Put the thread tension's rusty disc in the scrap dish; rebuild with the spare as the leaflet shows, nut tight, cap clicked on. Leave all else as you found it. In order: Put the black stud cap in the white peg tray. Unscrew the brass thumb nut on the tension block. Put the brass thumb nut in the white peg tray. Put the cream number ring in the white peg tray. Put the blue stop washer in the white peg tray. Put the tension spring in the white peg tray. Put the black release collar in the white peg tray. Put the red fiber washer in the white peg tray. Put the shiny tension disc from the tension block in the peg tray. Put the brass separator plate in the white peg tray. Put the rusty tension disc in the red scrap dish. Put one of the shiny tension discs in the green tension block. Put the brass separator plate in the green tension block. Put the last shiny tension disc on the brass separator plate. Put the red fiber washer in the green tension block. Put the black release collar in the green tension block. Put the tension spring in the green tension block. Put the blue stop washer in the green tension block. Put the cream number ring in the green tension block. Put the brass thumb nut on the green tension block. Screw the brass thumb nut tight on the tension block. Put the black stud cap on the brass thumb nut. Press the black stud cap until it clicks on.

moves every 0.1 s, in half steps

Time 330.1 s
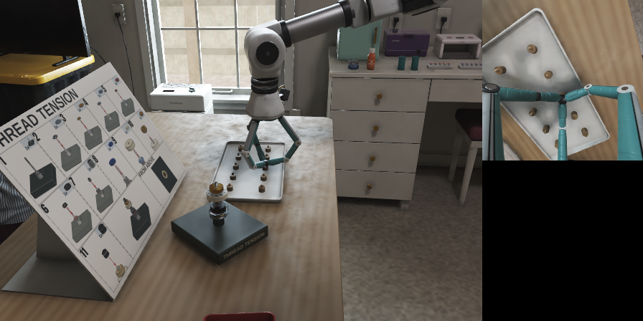C527 R510625480500600500539500408011t500489666i510506666m490506666e594526497

Rm506497497
R501496498
R501484498
R501466496
R500442492e504474509
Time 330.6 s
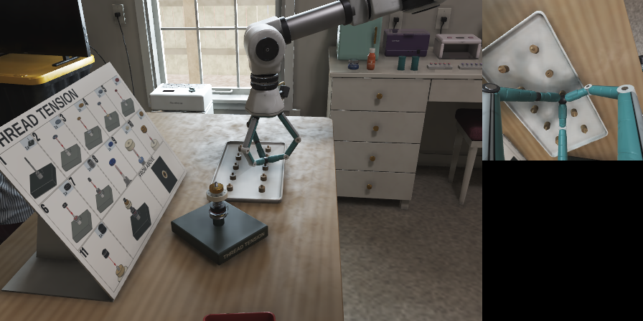C527 R510622480500600500539500408010t500489666i510506666m490506666e594525497

R498426485e501468511
R487416462e486468505
R477416436
R466430408
R458446392
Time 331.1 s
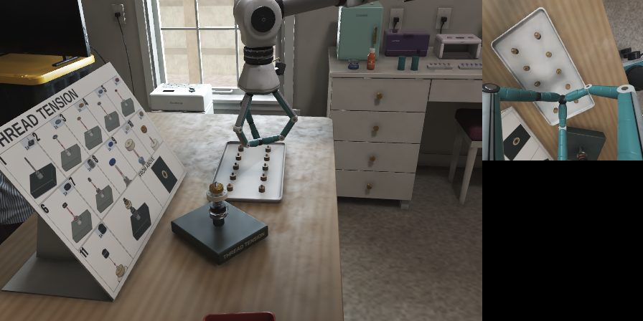C527 R507607471499600500539501408010t500489666i510506666m490506666e590519497

R456460383
R455466381
R455468381
R455468381
R457468381
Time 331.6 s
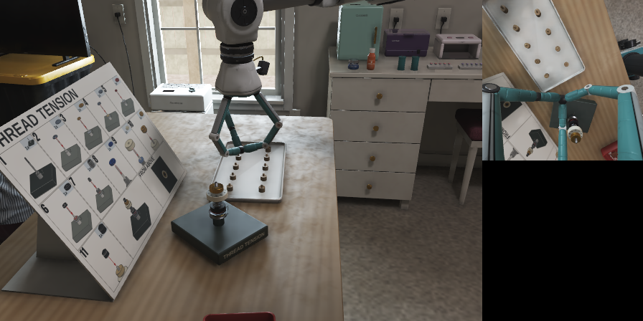C527 R496599443500600501539501408010t500489666i510506666m490506666e574519488

R457468381
R457472386
R459480394
R469500413
R479516437
